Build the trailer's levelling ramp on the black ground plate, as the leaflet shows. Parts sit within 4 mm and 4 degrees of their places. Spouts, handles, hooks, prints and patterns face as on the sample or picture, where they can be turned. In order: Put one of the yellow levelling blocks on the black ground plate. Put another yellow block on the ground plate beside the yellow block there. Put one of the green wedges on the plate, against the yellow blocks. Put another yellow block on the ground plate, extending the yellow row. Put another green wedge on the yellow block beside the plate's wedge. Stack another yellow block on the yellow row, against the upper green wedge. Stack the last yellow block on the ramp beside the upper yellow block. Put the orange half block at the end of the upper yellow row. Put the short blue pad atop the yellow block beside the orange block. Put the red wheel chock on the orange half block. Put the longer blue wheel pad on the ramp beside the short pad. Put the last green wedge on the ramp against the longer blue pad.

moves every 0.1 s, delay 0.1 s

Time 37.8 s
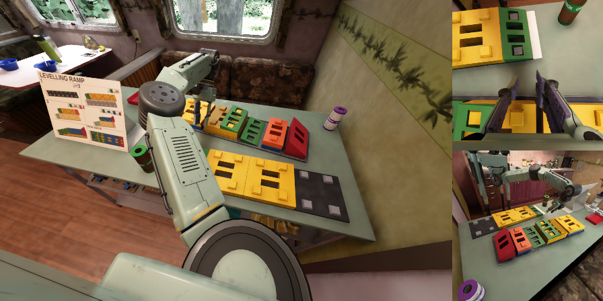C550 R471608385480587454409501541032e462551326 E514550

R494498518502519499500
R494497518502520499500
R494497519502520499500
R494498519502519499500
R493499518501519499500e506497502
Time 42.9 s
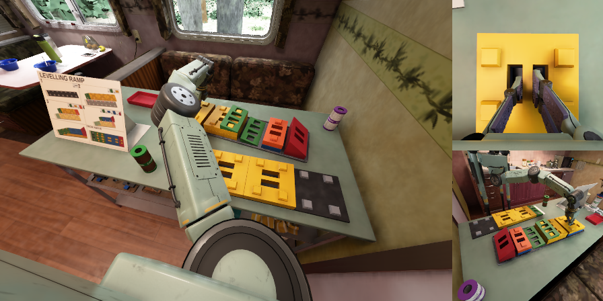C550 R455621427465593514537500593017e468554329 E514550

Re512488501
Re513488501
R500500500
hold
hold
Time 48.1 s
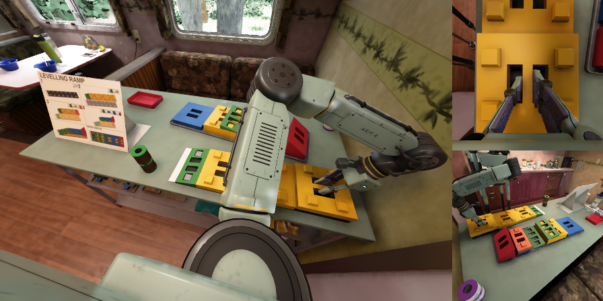C550 R585624311464593510524499597017e524542329 E514550

R499506500
R500503500500500499500
hold
hold
R500500500500500500514
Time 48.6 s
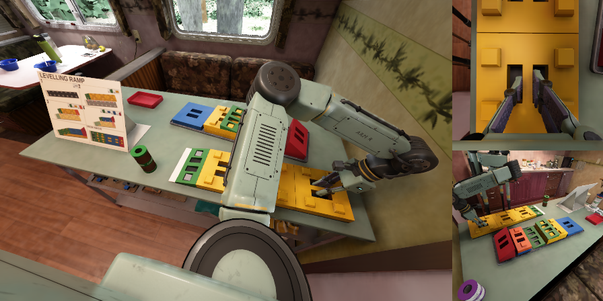C550 R585627311464593509524500597017e524544330 E514550

hold
hold
hold
hold
hold
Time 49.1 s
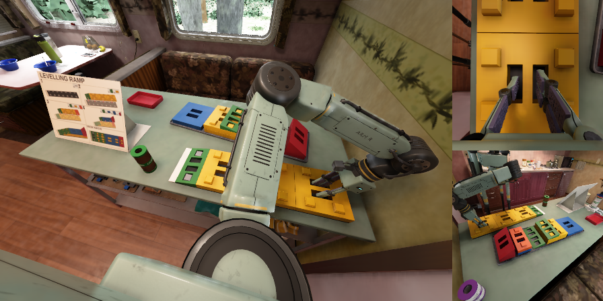C550 R585627311464593509524500597031e524544330 E514550

R500497500
R500488500
R498479501
R495474505
R490474513500501501500
R481477525501501502500
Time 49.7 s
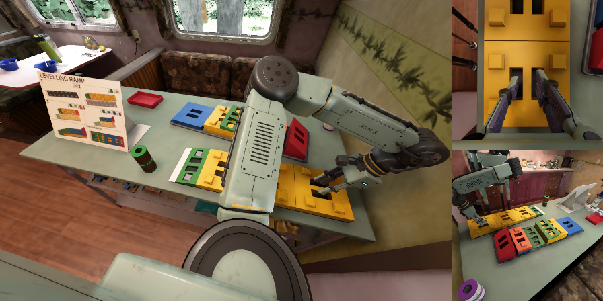C550 R584619312464593509524500597031e521540329 E514550

R473482534501501503500
R467487540501502504500
R466491542501502504500
R466494542501502504500
R466495543501502504500
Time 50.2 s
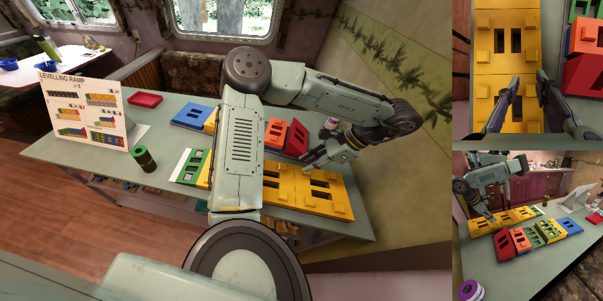C550 R570610330460591512527500596031e506537330 E514550

R466495542501502504500
R466495542501502504500
R465494542502502504500
R465494543502502503500
R467495542501502503500
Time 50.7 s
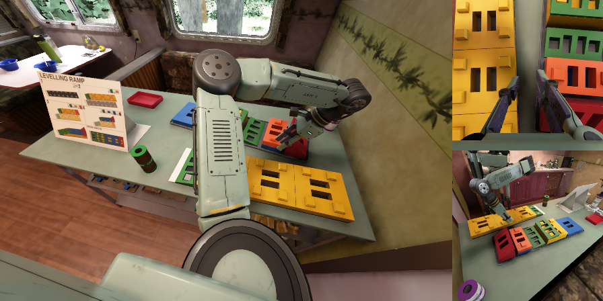C550 R551607353454588514530500595031e491538330 E514550

R466495543501502504500
R465495543502502504500
R465495543502502504500
R466495542502502503500
R467495542502502503500
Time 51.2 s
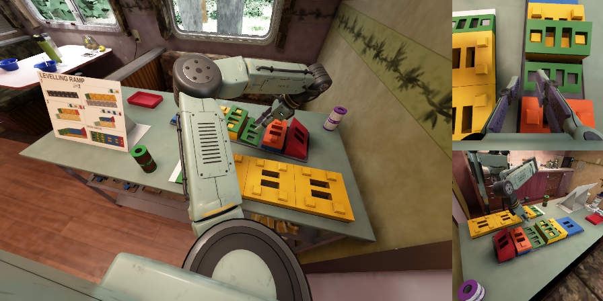C550 R533604376450585517533500594031e482540329 E514550

R466495543502502504500
R467497542502502504500
R470500538502502503500
R474505533502502502500
R483509523501502502500
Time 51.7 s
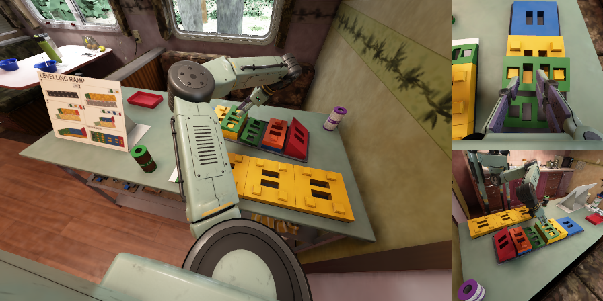C550 R515603398445581521536501593031e478543329 E514550

R491509513
R498506505
R500502501
hold
hold
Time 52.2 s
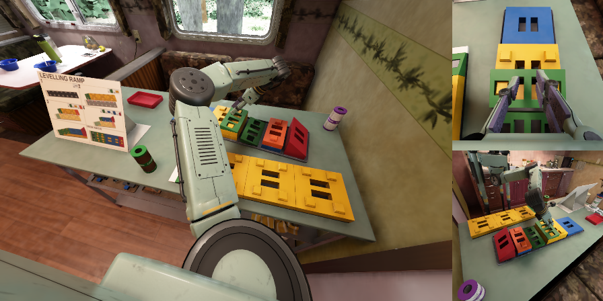C550 R510606405444580522537501593031e478547330 E514550

R501507500
R501515500
R500519500
R500518500
R500513499e500504501
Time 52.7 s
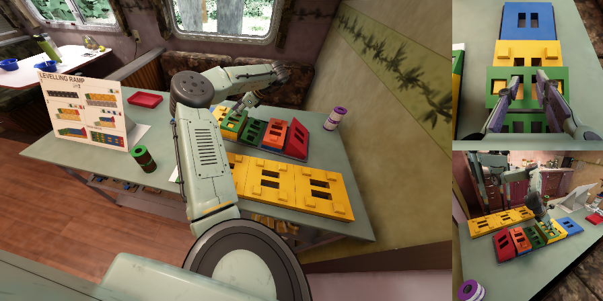C550 R510611405444580522537500593031e478549331 E514550

R500508500
R500503500
R500501500
R500500500500500500468
hold
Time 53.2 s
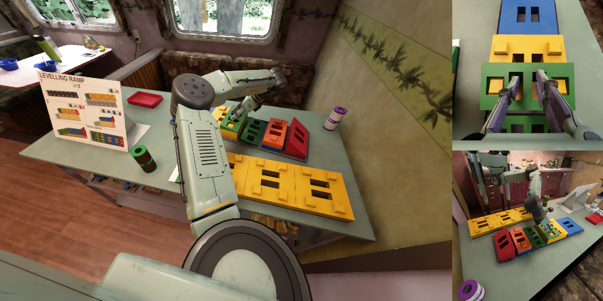C550 R510615405444580522538500593031e478550332 E514550

hold
hold
hold
hold
hold
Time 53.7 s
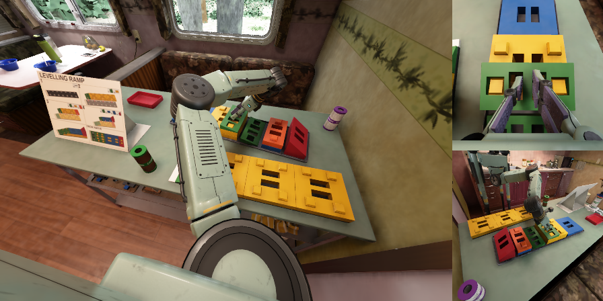C550 R510615405444580522538500593017e478550332 E514550

hold
hold
hold
R500490500
R500481499500499500500
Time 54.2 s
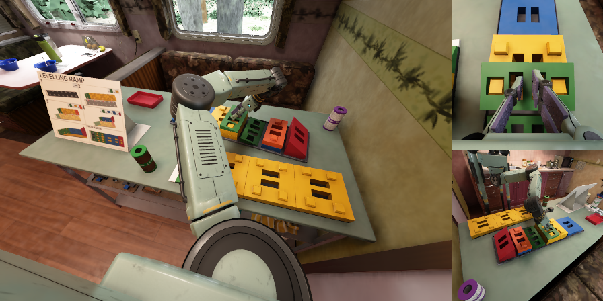C550 R510615405444580522538500593017e478550332 E514550

R498480495501494500500
R497486491501489500500
R496491488500484500500e507497501
R495494486499482500500e508498502
R494495485500481500500e506500502
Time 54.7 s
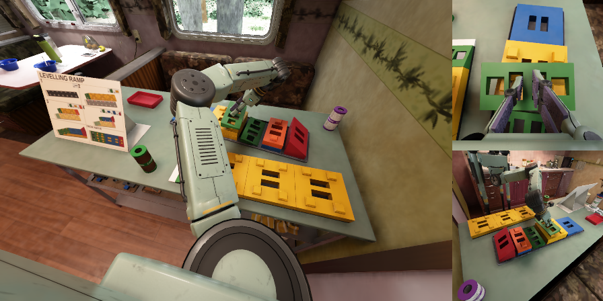C550 R509607401442580515524499597017e479547331 E514550

R494496485500480500500e504502502
R494497484500480501500
R495498485499480501500
R495500485499481500500e504496499
R495499485500481500500e503493498
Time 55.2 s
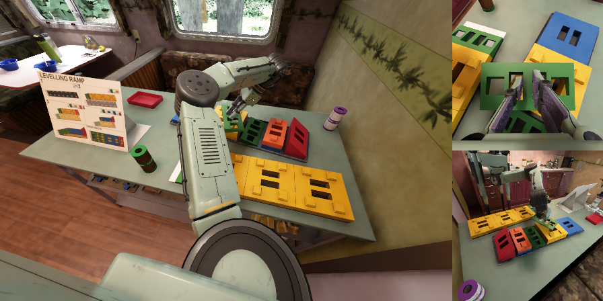C550 R506605393440580493488500599017e481549332 E514550

R494498485500481500500e500495498
R494499485500480500500e499496498
R494500485500480500500e500493498
R495500485500481500500e499492497
R495500485500481500500e497494497
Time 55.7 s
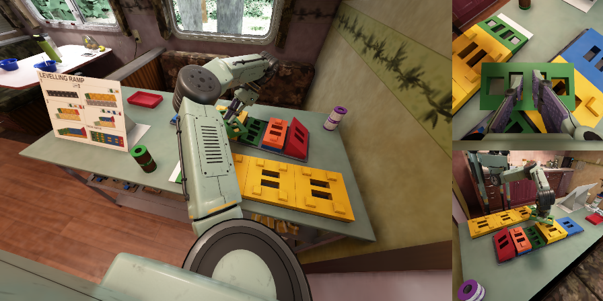C550 R503605385447580472454500589017e481545331 E514550

R495500486500480500500e495496497
R495500486499480500500e493497496
R496500485500481500500e491496496
R496500485500481500500e488497495
R495500486500481500500e486498494
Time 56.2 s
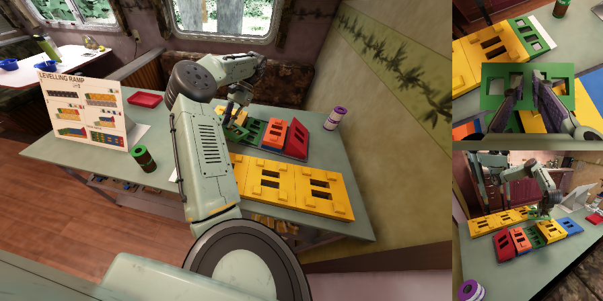C550 R500605377460580455426500567017e478542329 E514550

R495500486499481500500e485499494
R496500485499481500500
R496500486500481500500
R495501486500480500500
R495501486500480499500
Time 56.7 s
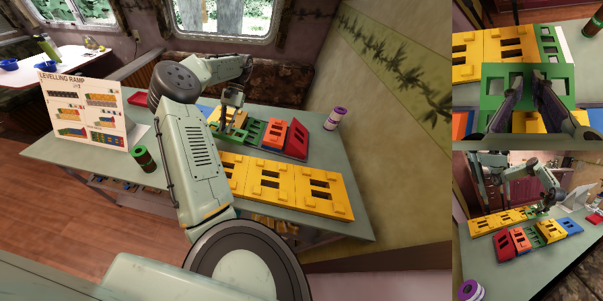C550 R498605370477580444407499537017e470542325 E514550

R495501486500481499500
R495501486500481500500
R496501486499481500500e476503486
R496501486499481500500e471510485
R495501486500481500500e470510483
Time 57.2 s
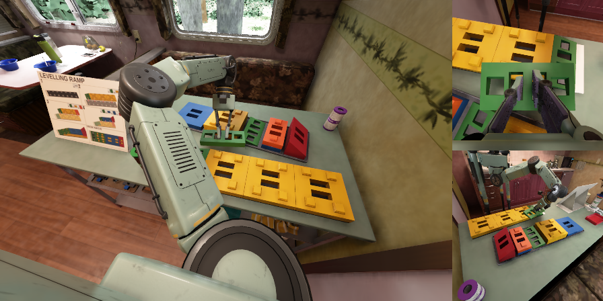C550 R496606362499580440400500502017e458541319 E514550

R495501487500481500500e470510481
R495500487500480499500e471509480
R496501487499480499500e471512479
R495501486499480500500e473509477
R495501486500481500500e475507475
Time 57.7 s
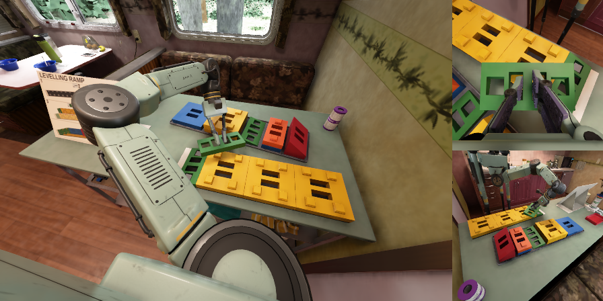C550 R493607355520580444406500466017e442546309 E514550

R495501487500481500500e474510473
R495501487500481499500e476508472
R495502487500481499500e477509471
R495502486500481500500e478512470
R495502487499481500500e480509468
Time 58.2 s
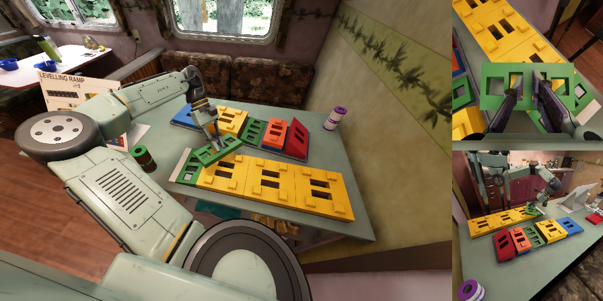C550 R491607348539580454424500435017e429550294 E514550

R495503487499481500500e481513468
R495503487500481500500e482513466
R495504487500481500500
R495505487500481499500
R495506488500482499500
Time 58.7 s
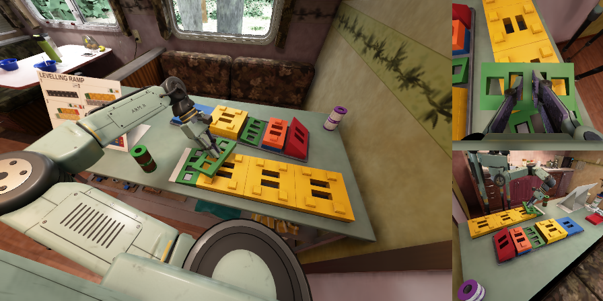C550 R488609341552580471451500413017e419555276 E514550

R495506489500484500500
R496507492500488500500
R498507495500493500500
R499505498499497500500
hold
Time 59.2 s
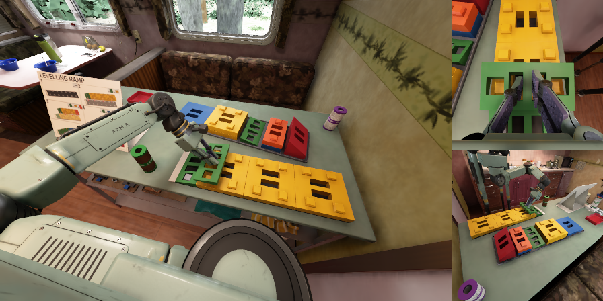C550 R486613336558580485475500403017e415556262 E514550

R500500500500500500500
hold
R500501500
R500505501
R500509502e500501502
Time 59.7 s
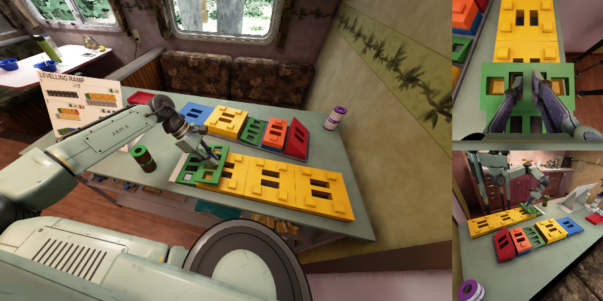C550 R486614335558580485476500403017e415556262 E514550

R500511501
R500511500
R500510500
R500508500
hold
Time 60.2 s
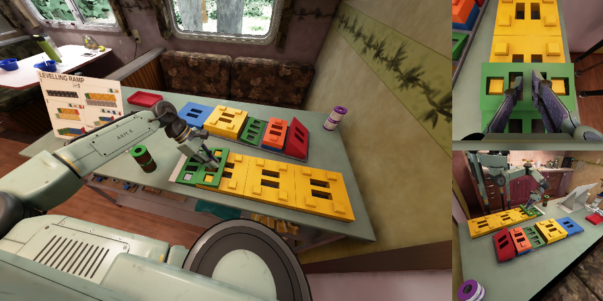C550 R486619336559580485476500403017e415558263 E514550

hold
R500500500
hold
hold
hold
R500500500500500500515
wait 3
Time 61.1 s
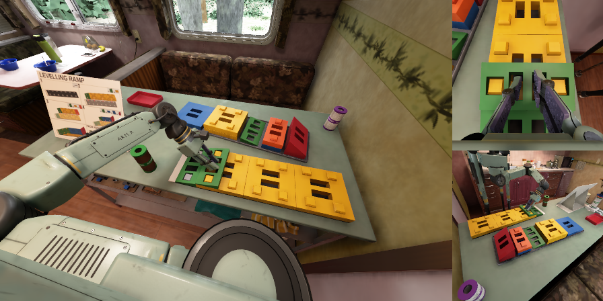C550 R486620336559580485476500403026e415558263 E514550

R500499500
R500493500
R499484501
R498479508500501501500
R498479518
